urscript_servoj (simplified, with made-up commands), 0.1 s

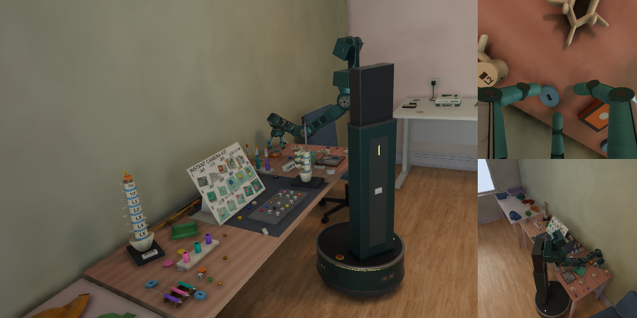R joints -31 47 64 -39 -98 -114, 584 228 27, 0 0 -100, -72 70 0, 60, tips 0 -38 144, 33 19 144, -33 19 145. Torso joints 505. Base. Camera -1644 1227 841, 90 -28 -33, -34 -93 -12
servoj([-0.5493, 0.8250, 1.1238, -0.6801, -1.7061, -1.9981])
rq_move(152)
set_thumb([0.000, -0.038, 0.144])
set_index([0.033, 0.019, 0.144])
set_middle([-0.033, 0.019, 0.145])
set_torso([0.505])
set_base([0.000, 0.000, 0.0000])

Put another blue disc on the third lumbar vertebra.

servoj([-0.5497, 0.8128, 1.0958, -0.6774, -1.6742, -1.9713])
set_index([0.033, 0.019, 0.145])
set_middle([-0.034, 0.019, 0.145])
set_base([0.000, 0.000, -0.0003])
